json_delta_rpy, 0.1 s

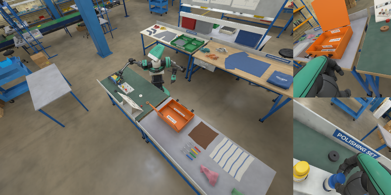R 236 -717 115, 4 4 -100, 47 -88 -2, 18, tips 15 30 124, 24 63 125, 6 63 125, -10 43 56, -22 42 51. L 450 203 183, 6 -19 -98, -98 19 -9, 23, tips 15 -21 124, 15 -73 125, 6 -43 74, -10 -40 66, -21 -39 60. Base. Camera 1903 -119 1656, -63 -6 -78, 5 99 -12

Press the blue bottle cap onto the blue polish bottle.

{"right": {"position": {"x": -0.1, "y": 0.0, "z": -0.8}, "grip": 0.04}, "left": {"grip": 0.23}}
